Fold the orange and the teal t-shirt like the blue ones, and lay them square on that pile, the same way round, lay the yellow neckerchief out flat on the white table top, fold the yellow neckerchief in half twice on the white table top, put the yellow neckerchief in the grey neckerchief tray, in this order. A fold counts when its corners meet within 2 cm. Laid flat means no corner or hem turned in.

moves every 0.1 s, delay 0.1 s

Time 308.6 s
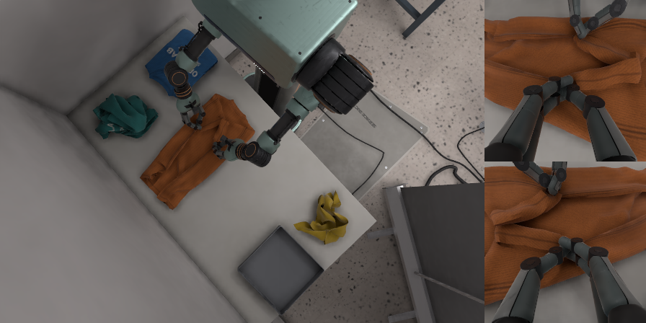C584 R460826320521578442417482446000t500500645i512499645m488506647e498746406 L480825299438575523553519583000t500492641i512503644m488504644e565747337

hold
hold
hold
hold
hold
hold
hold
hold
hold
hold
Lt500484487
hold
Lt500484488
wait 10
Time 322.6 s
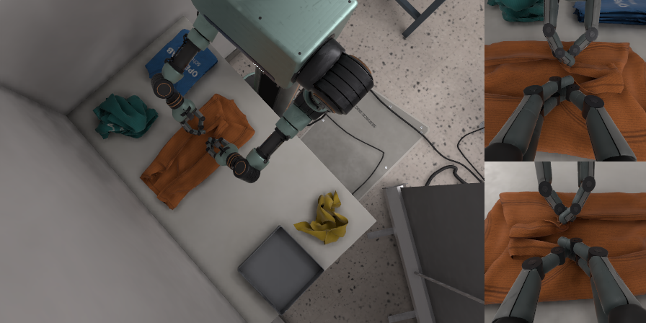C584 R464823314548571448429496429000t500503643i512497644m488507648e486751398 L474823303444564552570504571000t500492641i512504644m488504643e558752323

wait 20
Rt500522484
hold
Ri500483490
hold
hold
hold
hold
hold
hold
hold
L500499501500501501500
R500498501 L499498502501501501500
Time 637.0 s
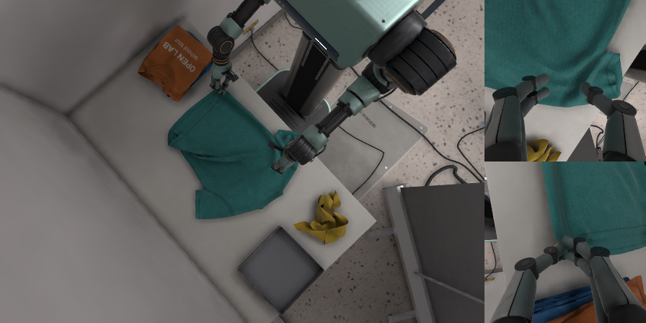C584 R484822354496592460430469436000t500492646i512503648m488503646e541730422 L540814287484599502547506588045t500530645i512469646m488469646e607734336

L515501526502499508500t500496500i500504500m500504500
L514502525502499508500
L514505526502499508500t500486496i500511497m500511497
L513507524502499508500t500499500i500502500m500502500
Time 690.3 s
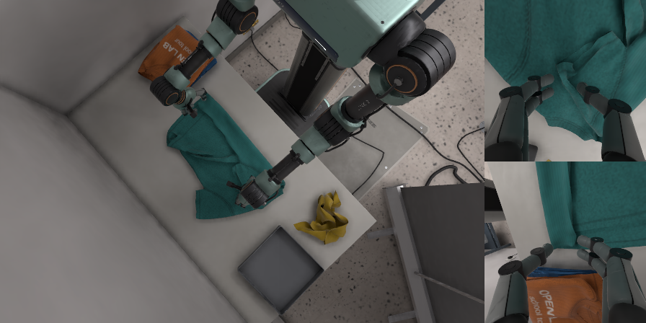C584 R462812337531595510424531443036t500473646i512526646m488526647e503738383 L506823256488599505543500590034t500526645i512475647m488475646e572737299

L501487498
L500486498
L498486498
L496486497
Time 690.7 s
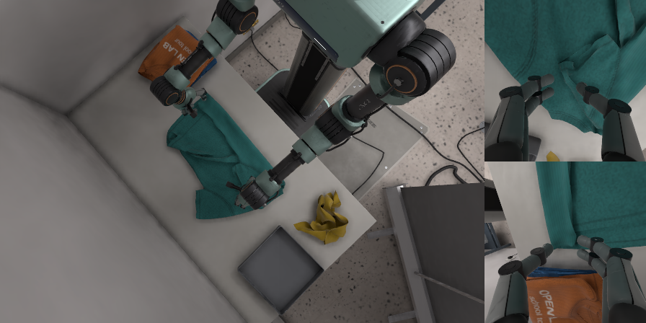C584 R462812338531595510424531443036t500473646i512526646m488526647e503738383 L505818255488599505543501590034t500526645i512475647m488475646e573737300

L495488497
L495492497
L497496498
hold
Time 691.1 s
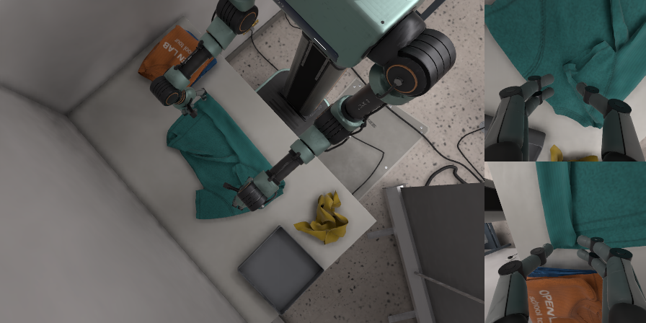C584 R462812338531595510424531443036t500473646i512526646m488526647e503738383 L503813254488599505543501590034t500526645i512475647m488475646e572737299

hold
hold
B504500500
B515500501
B530500501
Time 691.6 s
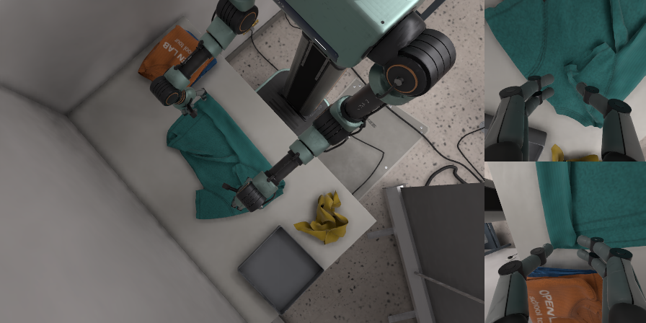C584 R462812337531595510424531443036t500473646i512526646m488526647e503738383 L502812254488599505543501590034t500526645i512475647m488475646e571737299

B541500502
B545500501
B537500501
B523500500
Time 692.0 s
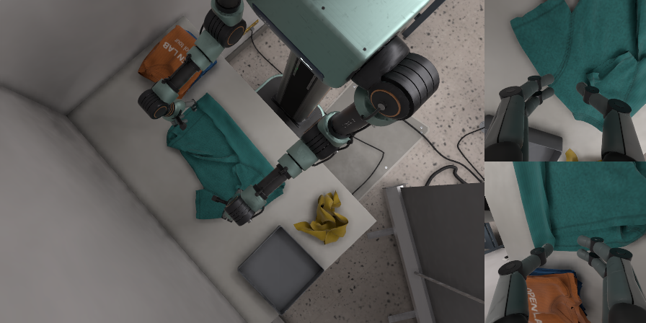C584 R451812326531595510424531442036t500473646i512526646m488526647e492738374 L492813243488599506543500590034t500526645i512475647m488475646e560737291

hold
hold
hold
hold
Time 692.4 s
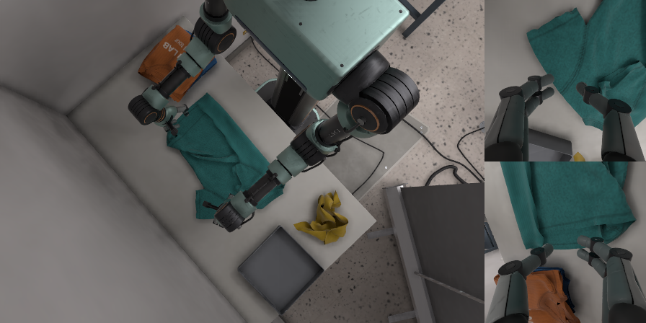C584 R447812323531595510424531442036t500473646i512526646m488526647e489739372 L488812240488599505543500590034t500526645i512475647m488475646e557737289

hold
hold
hold
R504499502
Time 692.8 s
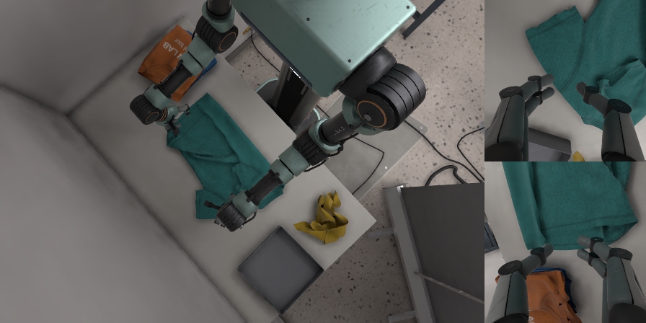C584 R447812323531595510424531442036t500473646i512526646m488526647e488738371 L488813240488599505543500590034t500526645i512475647m488475646e557737287

hold
hold
R501499499500501501500t500504500i500496500m500496500 L500499500500501500500
R498499498500502501500t500505500i500495500m500495500 L497499499500503500500t500496499i500503499m500503499
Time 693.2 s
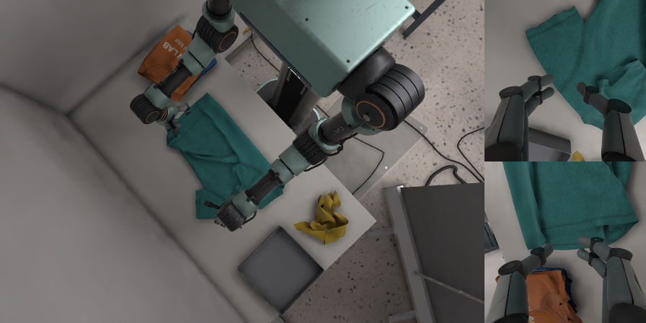C584 R448812324531595510424531442036t500473646i512526646m488526647e489738371 L488812240488599505543501590034t500526645i512475647m488475646e557737288

R497498497499504502500t500505500m500495500 L495498499500506501500t500500501i500501500m500501500
R496496496498506503500t500503499 L495498500500509501500t500495499i500504499m500504499
R496494495497508504500t500511497i500492498m500492498 L492495500500513501500t500501501i500500501m500500501
R495493494497509505500t500503499i500498499m500498499 L490494500501516501500
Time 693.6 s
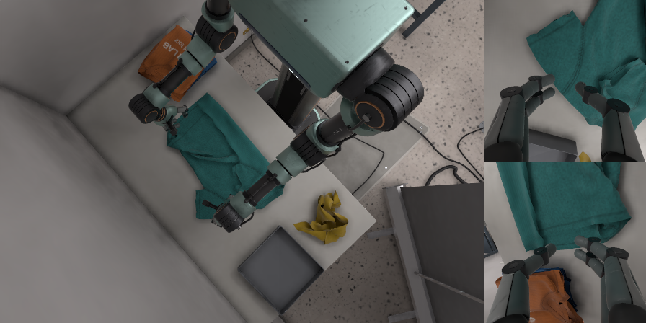C584 R446811322529595507421528446027t500478645i512522646m488521647e489738372 L486812240488599506550501587030t500524645i512477646m488477646e555737287

R494494493497510505500t500508498i500494498m500494498 L488494500501517501500
R493494492497510505500t500495502i500503501m500503501 L487495500501517502500t500501500
R493494492497511505500 L487494500500517502500
R493493493497511505500 L488494500500517502500
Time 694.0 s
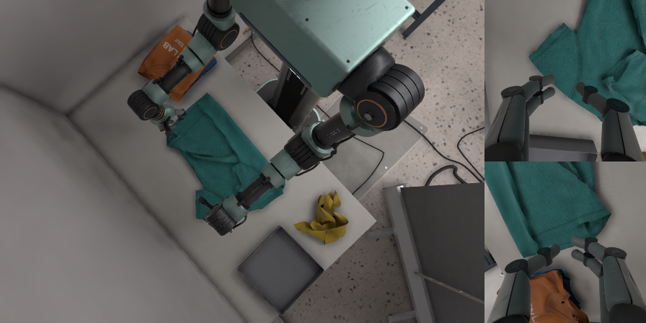C584 R442808319523597499412520457016t500484644i512517645m488517645e490739373 L480809240488599510569501573031t500524646i512476647m488476647e550734284

R494493493497511505500 L488493500500517501500
R493493493496510506500 L488494500501517501500
R494494492496510506500 L488494500500517501500
R494494492497510505500 L488494500500517502500
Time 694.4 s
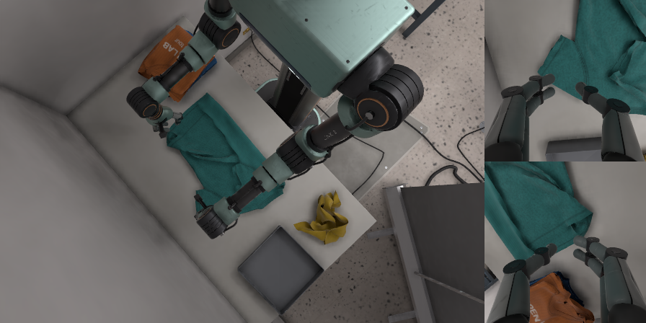C584 R439805316515599492405512470025t500479646i512521646m488520646e491739375 L474807240489599513584502554031t500524646i512476647m488476647e544732281

R494493492497511505500 L488493500500517502500
R493493492497511505500 L488493500501517501500
R494494492497511505500 L488493500501517501500
R493494492497510505500 L489493501501517502500
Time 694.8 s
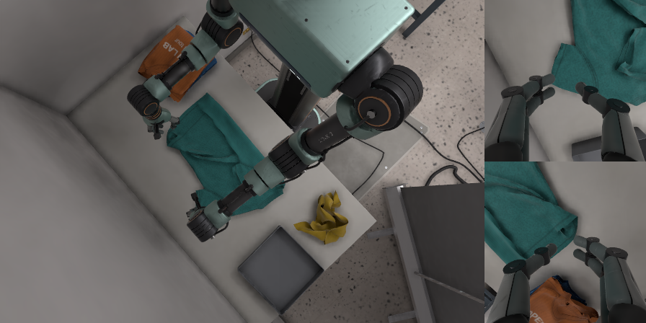C584 R435803313506599486401504485025t500479646i512521646m488520646e493739375 L469804240491598516595503532031t500524646i512476647m488476647e539728278

R495495494497508505500 L491494501500514502500
R496495495498507504500 L494495501500511501500
R499497497499505503500 L497497501500508500500
R500498497499503502500 L499497501500505501500
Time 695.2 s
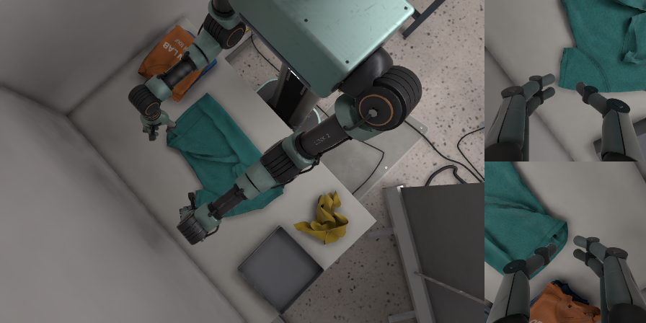C584 R432801310498598482400498497025t500479646i512521646m488520646e494739374 L464802240493598518599505512031t500524646i512476647m488476647e533724274

hold
hold
L503499501500500500500
hold
hold
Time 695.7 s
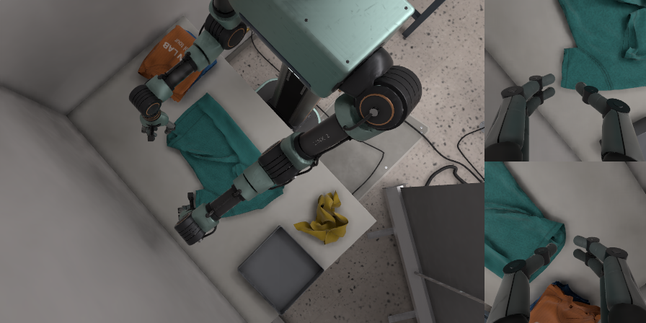C584 R431800309496598481400496500025t500479646i512521646m488520646e495739374 L463802240493598519600505507031t500524646i512476647m488476647e532723274

hold
hold
hold
L503498501
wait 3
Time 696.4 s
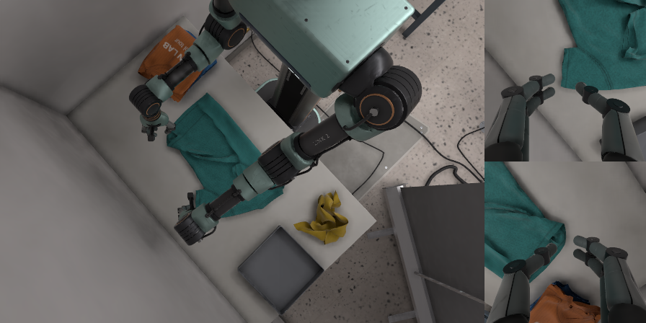C584 R431800309496598481400496500025t500479646i512521646m488520646e495739374 L463802240493598519600505507031t500524646i512476647m488476647e532723274

R502502500 L503501501
R502508500e488508499 L503507501e489497493
R502517500e488517499 L503516501e489506492
R502525500e488522499 L503524501e489511492
R502526500e487521499 L502525500e488509491
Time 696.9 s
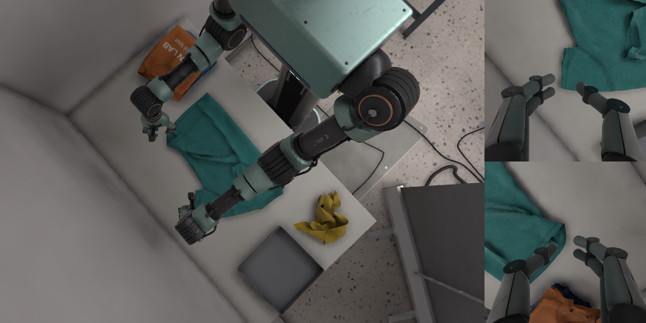C584 R431804309496598481400496500025t500479646i512521646m488520646e495742374 L463805240494598519600505507031t500524646i512476647m488476647e532726274

R502524500e488521499 L503523501e489510492
R502521500e488520499 L504520501e489510493
R502520500e488521499 L504519502e490511493
R502516500e489521499 L503515501e491513495
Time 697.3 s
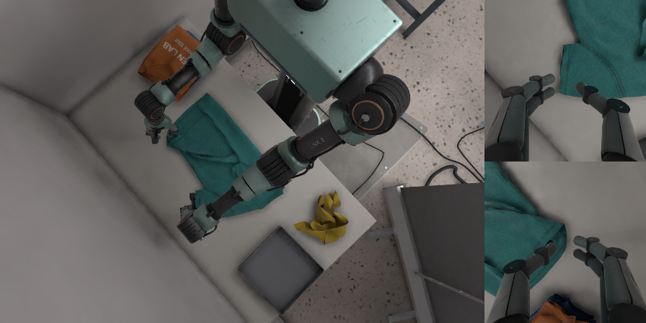C584 R431814309496598481400496500025t500479646i512521646m488520646e495751374 L463815240494598519600505507031t500524646i512476647m488476647e531734273

Re489514499 L503506501e491506496
hold
hold
hold
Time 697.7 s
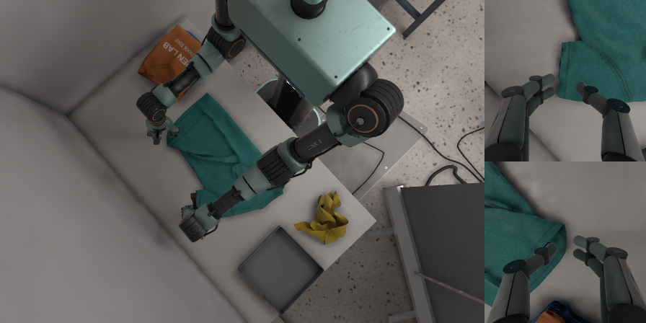C584 R431818309496598481400496500025t500479646i512521646m488520646e495757374 L463819240493598519600505507031t500524646i512476647m488476647e532740274

hold
R502503500 L502502501
R502506499 L502504501
R502511499 L502508501
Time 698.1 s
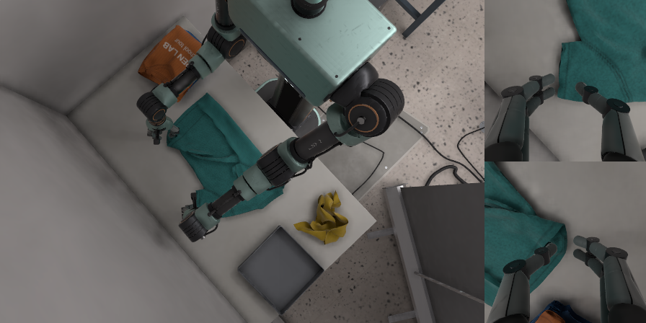C584 R431818309496598481400496500025t500479646i512521646m488520646e495757374 L463820240494598519600505507031t500524646i512476647m488476647e532740273

R501514499501500501500 L503511501499500499500
R501516500 L503512501
R501515500 L503510502
R501512500 L504508502
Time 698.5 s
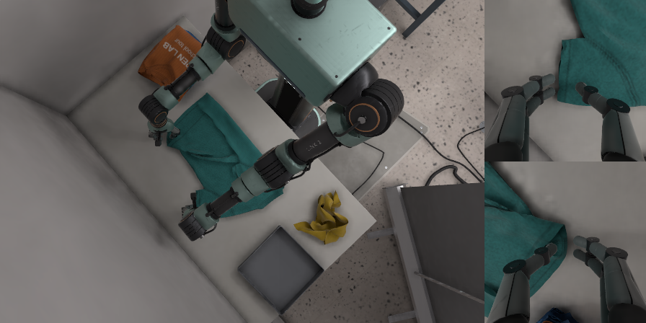C584 R431824309496598482400496500025t500479646i512521646m488520646e494757374 L462824240495598518600504507031t500524646i512476647m488476647e529737271

R502508500501500500500 L504504502500500499500
R502504500
L505497502
hold
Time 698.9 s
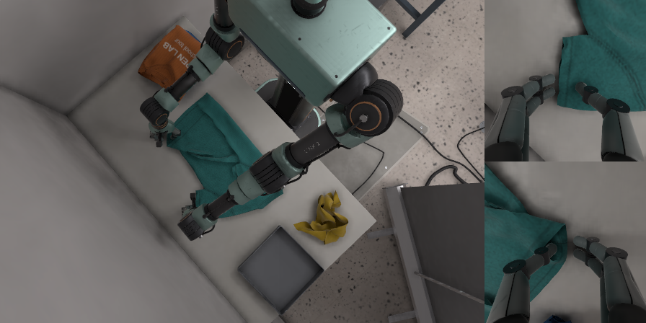C584 R431827309496598483400496500025t500479646i512521646m488520646e493757373 L462827239496598518600503507031t500525646i512476647m488476647e526733268

R502500500
hold
hold
L506497503
hold
Lm500500499
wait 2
R502501500 L506497503
R502502500 Lm500500501
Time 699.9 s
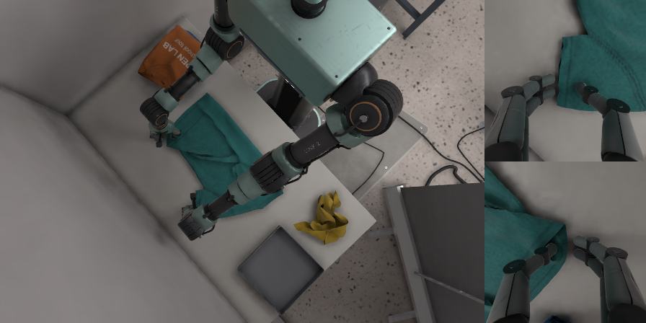C584 R431827309496598483400496500025t500479646i512521646m488520646e493757373 L462828239496598518600503507031t500524645i512476647m488477646e526734268

L506498503
R502503499 L506499503
hold
Rt500499500
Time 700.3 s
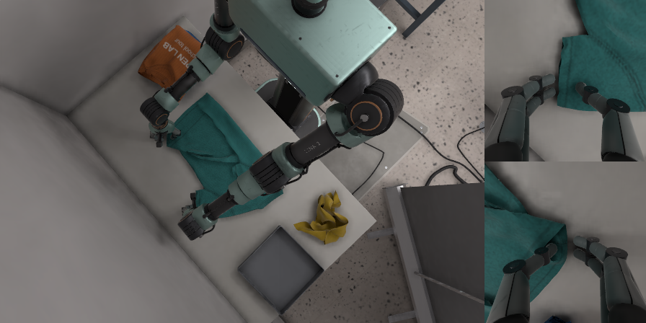C584 R431827309496598483400496500024t500479645i512521646m488520646e493757373 L462828239495598518600503507030t500524645i512476647m488477646e526733268

Lm500499500
Lt500501500
Rt500499500 L507500504
hold
Lm500498501
Rm500501501
hold
Rt500503501i500496501m500496501 Lt500496501i500506500m500503501
R503502500i500496500 Lm500504501
R504503500t500504500i500495500m500495500 L508499503i500506499
R505503500t500505500i500494500m500494500 L509500503t500494500i500506500m500505500
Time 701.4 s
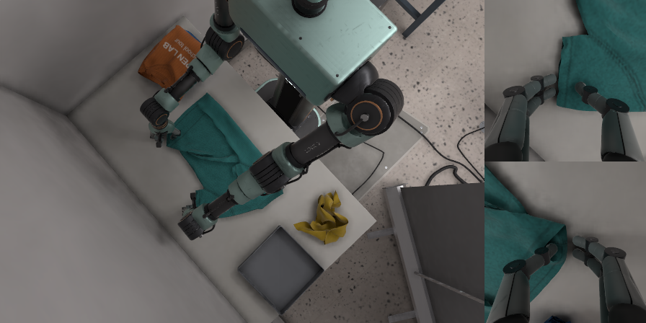C584 R431827309495598483400495500022t500480646i512519647m488519647e493757373 L462827239495598517600503507027t500523646i512480647m488478647e526733268

R506503500t500505500i500495500m500494500 L510500503500499500500t500494500i500506500m500506500
R507503500t500505500i500495500 L510500504t500494500
R507503500t500505500i500494500m500494500 L510500504t500494500i500506500m500506500
R506504500t500505500i500495500m500494500 Lt500494500i500506500m500506500
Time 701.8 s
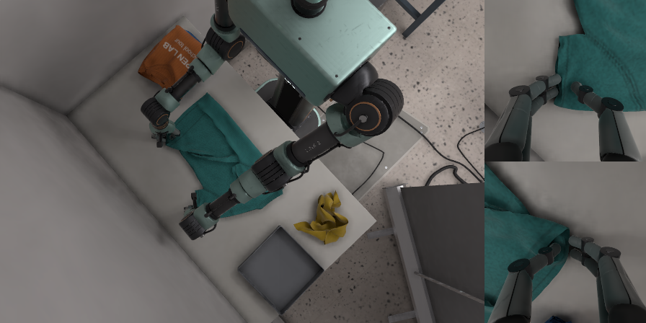C584 R431827309495598483400495500011t500485646i512513647m488514647e494757373 L463827239495598517600504507015t500516646i512486647m488482647e528736270

R505504500t500505500i500495500m500494500 L508500503t500494500i500506500m500506500
R506503500t500505500i500494500m500495500 Lt500494500i500506500m500506500
R507503500t500505500i500494500m500495500 L508501502t500494500i500506500m500506500
R507504500t500505500i500494500m500495500 L508501502t500494500i500506500m500505500
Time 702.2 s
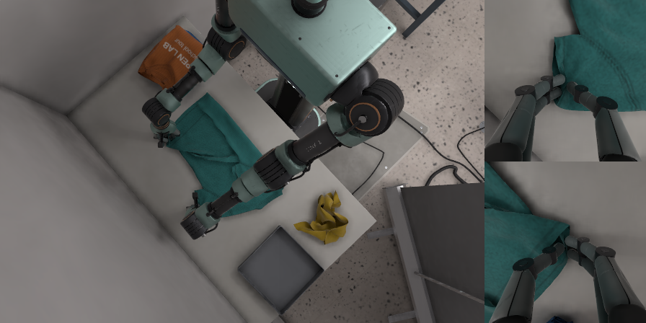C584 R432827309495598483400495500001t500491646i512507647m488509647e495757373 L463827240495598517600504507003t500510646i512492647m488488647e529737271

Rt500506500i500494499m500495500 Lt500493499i500507499m500506500
R505503501t500507499m500495500 Lm500506500
Rt500502499i500496498m500494500 L507501502t500497499i500504498m500506500
Rm500493499 Lm500507499
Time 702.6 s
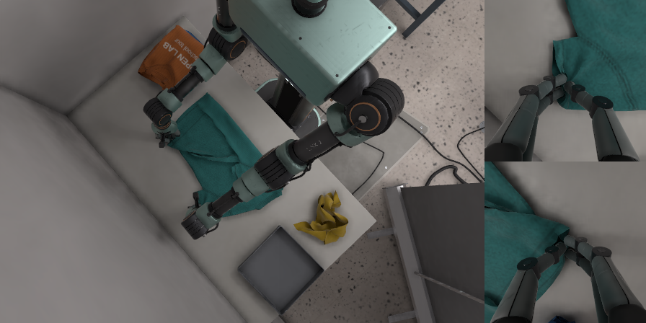C584 R433827309495598483400495500000t500493647i512506649m488507647e496757373 L464827240495598517600504507000t500507647i512494649m488492647e530737271

Rt500514493i500487494m500490496 Lm500507499
Rt500525486i500479490m500483491 Lt500491496i500509496m500506497
Rt500533479i500473485m500477486 Lt500480489i500517492m500514493
Rm500478487 Lt500470481i500525486m500522487
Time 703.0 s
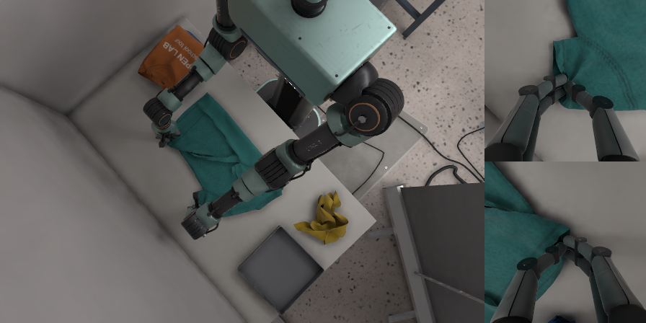C584 R433827309495598483400495500000t500494646i512505648m488504647e496757373 L464827240495598517600504507000t500507647i512494648m488494648e530738271

L506501502500500500500t500468479i500527485m500524487
Lt500469480i500526485m500523487
hold
hold
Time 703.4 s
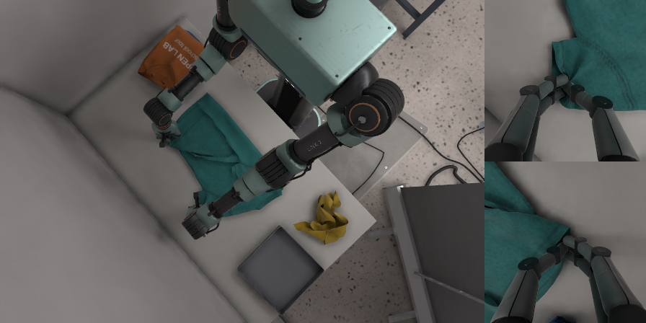C584 R433827309496598483400496500000t500496646i512505648m488502646e496757373 L464827240495598517600504507000t500505646i512496647m488494647e530738271

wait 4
R501502501 L505499502
R499500502 L505497502
R497498503 L505494502
R495495504 L504491501t500472482i500523487m500521489
R494493505t500524485i500478488m500484491 L504489501t500478487i500519490m500517492
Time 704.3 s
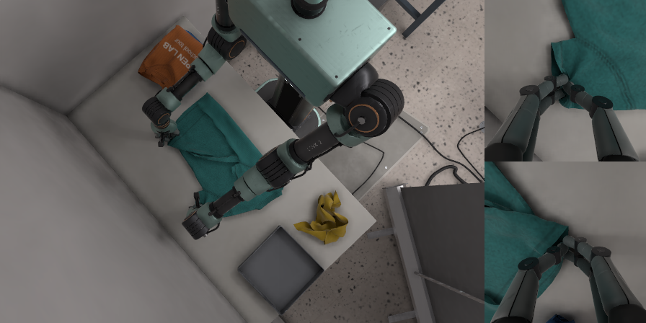C584 R432827310496598483400496500000t500496646i512504648m488502646e495757374 L465826240495598517600504507000t500505646i512496647m488494647e531739272

R494492505t500516490i500490494m500488494 L504489501t500483491i500514493m500512494
R494492505t500512494i500496498m500491496 L504489501t500484492i500513494m500511495
R495493504 L503490500
R496495502 L503493501
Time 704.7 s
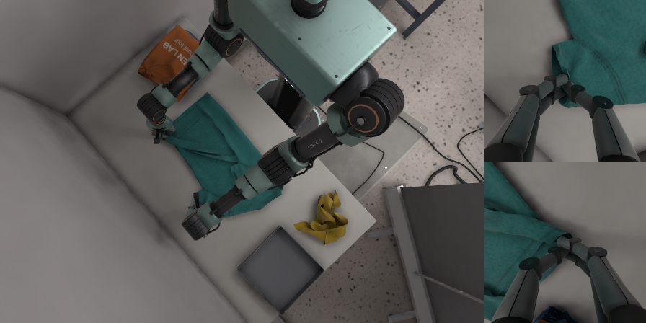C584 R429824312496598483400496500000t500498645i512496644m488504646e493757375 L465822240495598517600504507000t500506646i512496648m488494647e533741274

R498497502 L502495501
R500498501
hold
hold
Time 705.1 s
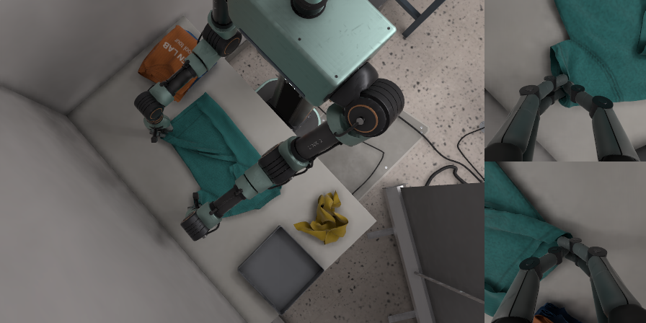C584 R428822312496598483400496500000t500498645i512497645m488504646e491757376 L465820240495598517600504507000t500506646i512496648m488494647e533741275

L503499501
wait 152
R502499500500499501500 L504497501500499501500
R502498501 L505494502
R503496502499497501500 L507490504501497503500
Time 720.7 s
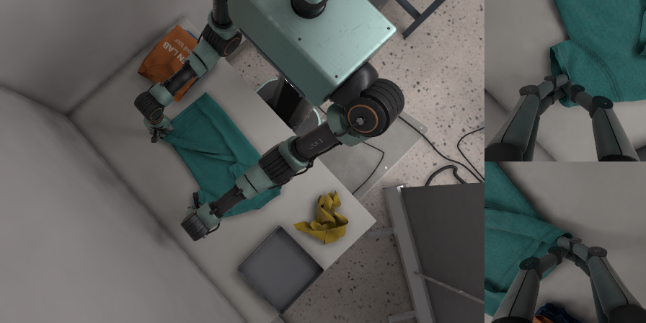C584 R428822312496598483400495500000t500498645i512497645m488504646e492757376 L465820240495598517600504508000t500506646i512496648m488494647e533742275

R504494502499496501500 L509486506502495504500
R505492503499495501500 L513481509502493505500
R507491504499494501500 L516477511502492506500t500483491i500515493m500513494
R507490506499493501500 L519478513503491507500
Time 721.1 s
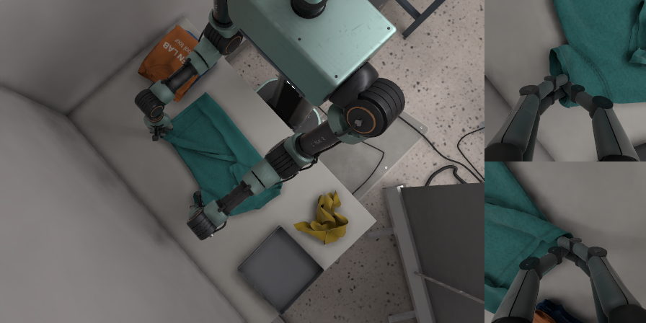C584 R428820313495598481400494495000t500498645i512497645m488504646e493757378 L468814242489598518599509514000t500506646i512496648m488494647e540747280

R508490506499492502500 L520479515503489508500t500480489i500517492m500515493
R509492506499491504500 L521482516503488507500t500477487i500519490m500517492
R510492507498490505500 L521485516504486505500t500475484i500521488m500519490
R510492508498489506500 L522487516504486505500t500472482i500523487m500521489
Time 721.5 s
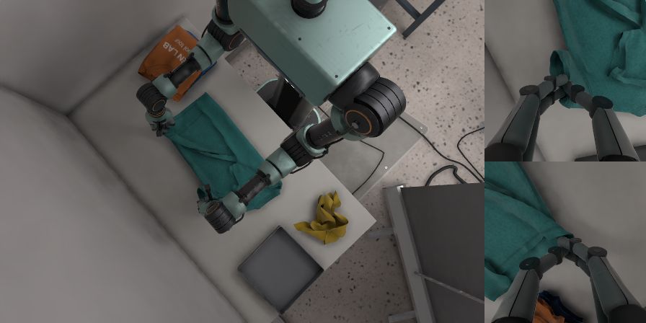C584 R431816316494598479402491484000t500498645i512497645m488504646e496757381 L474805248476595519594518529000t500506646i512496648m488494647e551753289

R510493508498488506500 L523488517504485505500t500470480i500525485m500523487
R511494508499488506500 L524490519504485505500t500475485i500521489m500519490
R512496509499489506500 L524493519504486505500
R512497509499489506500 L525496519504486505500t500480489i500517492m500514493
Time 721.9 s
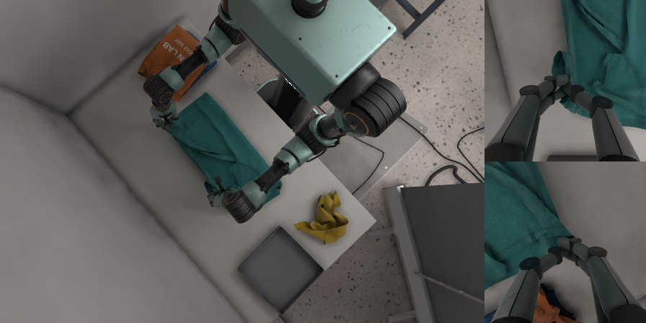C584 R434813319490596475407482469000t500498645i512497645m488505646e502757387 L483800255466592517584522549000t500505646i512496647m488495647e563757299

R512499508498488506500 L525499519503486505500t500485492i500513494m500511495
R512501508498488507500 L525503519503486505500
R512503509499489507500 L525507519504487504500
R512504508499490507500 L525510519504488504500t500484492
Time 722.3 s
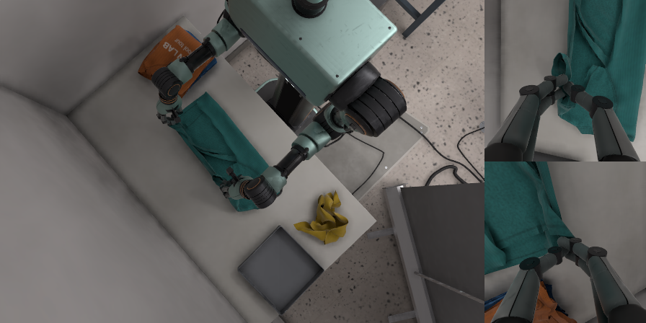C584 R438813323486595471415474455000t500498645i512497645m488505646e508756393 L492799263456589513571525566000t500505646i512496647m488494647e577756310

R511505507499490507500 L524511519503488504500
R511507508499489507500 L524513519503488504500
R511507509499489507500 L523515518503487505500
R510506507499491507500 L519514514502489504500
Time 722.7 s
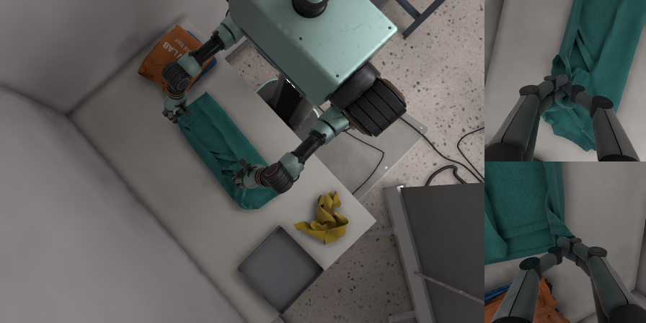C584 R442815326481593467426465443000t500498645i512497645m488505646e515754398 L501803271449586510557525578000t500505646i512496647m488494647e590752322

R508505505499493506500m500489495 L515512511502492503500
R506504502500495504500 L510509507502495502500
R503504501500497502500 L507507504501497501500
hold
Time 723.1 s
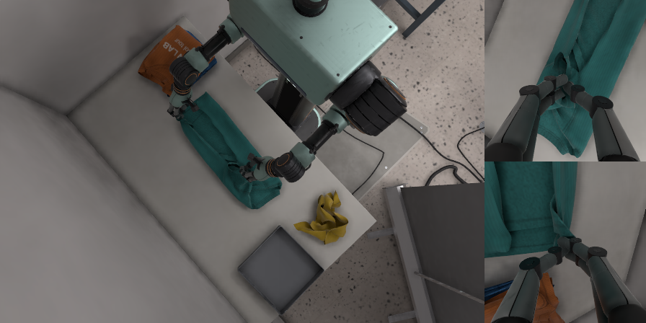C584 R445817329478591464435459436000t500498645i512497645m488505646e519752402 L507808276444583506546525585000t500505646i512496647m488494647e598748328

R502501500 L502502500
hold
hold
hold
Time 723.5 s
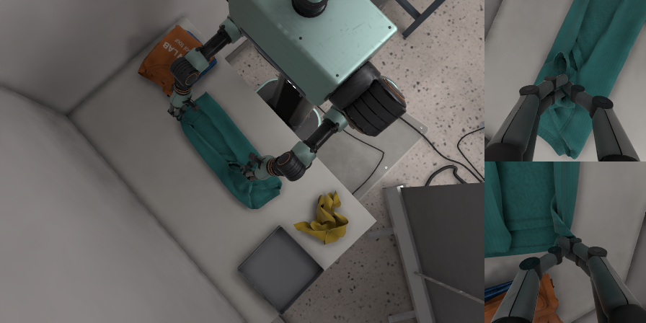C584 R445817329478591464436458435000t500498645i512497645m488505646e519752402 L507809277444583505545525586000t500505646i512496648m488494647e598748329

hold
L502501499
L502502499
hold
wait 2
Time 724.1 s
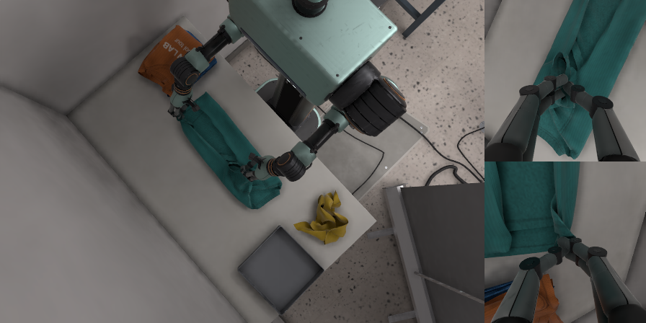C584 R445817329478591464436458435000t500498645i512497645m488505646e519752402 L507809276444583505545525586000t500505646i512496647m488494647e599748328

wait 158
R502501500500499501500 L502501500500499501500
L503503500
R503503501500498502500 L505506501501498501500
R503505501500497502500 L506508502501497501500
R504507501500496503500 L507510503501496502500
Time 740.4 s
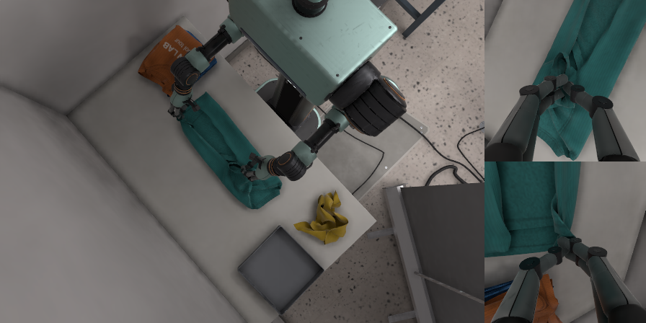C584 R445818329477590464438458434000t500498645i512497645m488505646e520752402 L508810277443582505543525587000t500505646i512496647m488494647e600747328

R504508501500495503500 L507513504501495502500
R504509502500495504500 L508515504501495502500
R503509501500495504500 L508515504502495502500
R504509501500496504500 L507515503502495502500
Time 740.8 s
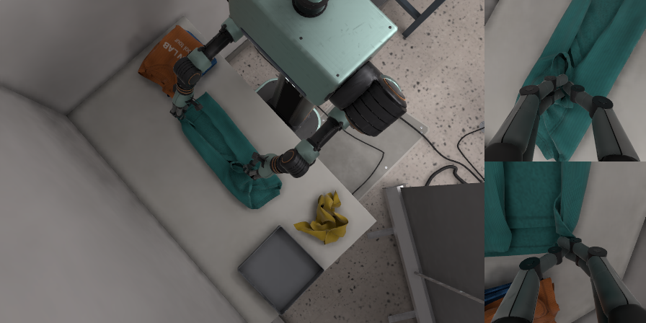C584 R445821329476589462444455431000t500498645i512497645m488505646e520752403 L510814278441581502537524590000t500505646i512496647m488494647e602746330

R503507501500497503500 L506514502501496501500
R503506501500497502500 L506513502500497501500
R502505501500497502500 L505511501500498501500
R503504500 L504507501501498501500
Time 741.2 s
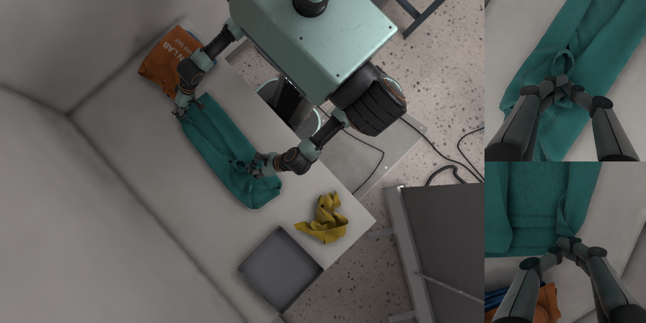C584 R446824330474588461449453428000t500498645i512497645m488505646e521751404 L512820279440580500531523592000t500505646i512496647m488494647e604745330

R502502500499499501500 L502504501
R502501499 L502503500
R502501500500500501500
hold
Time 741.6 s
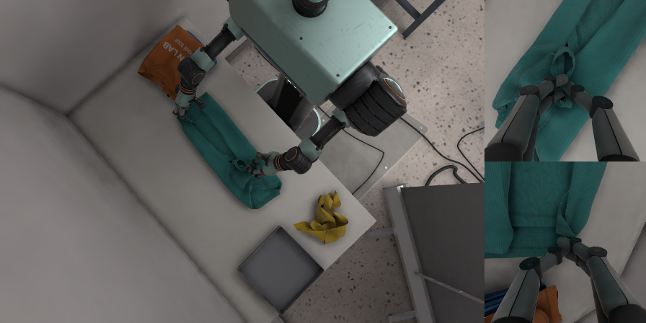C584 R446825330473588460451452427000t500498645i512497645m488505646e521751405 L512822280439579500529523593000t500505646i512496647m488494647e604745330

hold
hold
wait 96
R501500500 L502500501
Rt500507495i500499498m500494496 L503500502t500490494i500508495m500507496
